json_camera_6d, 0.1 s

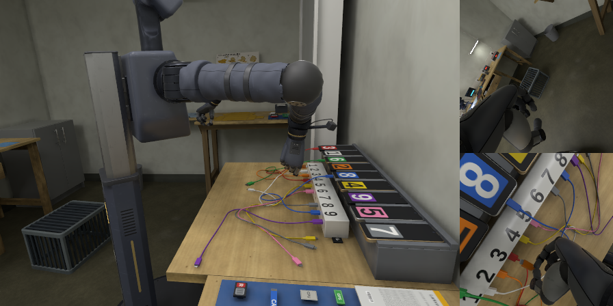R 236 55 1043, 10 48 87, -24 86 -45, 0, tips 16 38 107, 19 51 108, 7 45 63, -10 43 56, -22 42 51. L -129 -141 1551, -8 99 13, 74 15 -66, 7, tips 18 -32 107, 18 -62 108, 7 -44 74, -10 -40 66, -21 -39 59. Base. Camera 432, -5 -96 -28
{"right": {"position": [0.236, 0.055, 1.043], "rotation": [0.966, 0.160, -0.201, -0.236, 0.863, -0.447], "gripper": 0.000, "thumb": [0.016, 0.038, 0.107], "index": [0.019, 0.051, 0.108], "middle": [0.007, 0.045, 0.063], "ring": [-0.010, 0.043, 0.056], "little": [-0.022, 0.042, 0.051]}, "left": {"position": [-0.129, -0.141, 1.551], "rotation": [0.667, -0.043, 0.744, 0.740, 0.148, -0.656], "gripper": 0.007, "thumb": [0.018, -0.032, 0.107], "index": [0.018, -0.062, 0.108], "middle": [0.007, -0.044, 0.074], "ring": [-0.010, -0.040, 0.066], "little": [-0.021, -0.039, 0.059]}, "base": [0.000, 0.000, 0.000]}

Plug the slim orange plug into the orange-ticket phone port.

{"right": {"position": [0.250, 0.052, 1.041], "rotation": [0.995, 0.087, -0.049, -0.099, 0.935, -0.339], "gripper": 0.000, "thumb": [0.019, 0.052, 0.099], "index": [0.022, 0.038, 0.099], "middle": [0.007, 0.045, 0.064], "ring": [-0.010, 0.043, 0.056], "little": [-0.022, 0.042, 0.051]}, "left": {"position": [-0.129, -0.141, 1.551], "rotation": [0.667, -0.043, 0.744, 0.740, 0.148, -0.656], "gripper": 0.006, "thumb": [0.017, -0.031, 0.107], "index": [0.017, -0.063, 0.108], "middle": [0.007, -0.044, 0.074], "ring": [-0.010, -0.040, 0.066], "little": [-0.021, -0.039, 0.058]}, "base": [0.000, 0.000, 0.000]}
